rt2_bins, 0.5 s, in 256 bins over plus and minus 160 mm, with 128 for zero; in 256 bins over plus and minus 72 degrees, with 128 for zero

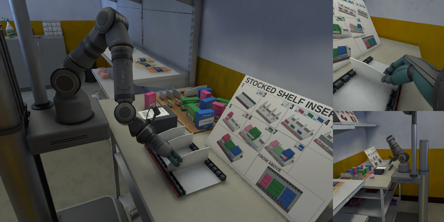R 324 -387 53, 62 -2 -79, 3 -100 5, 0, tips 13 34 105, 18 46 106, 4 45 106. Base. Camera 45 -867 495, 39 81 -44, 90 -43 3

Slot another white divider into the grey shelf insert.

0 128 128 126 128 128 128 246 127 120 130 128 133 129 128 132 129 128 128 128
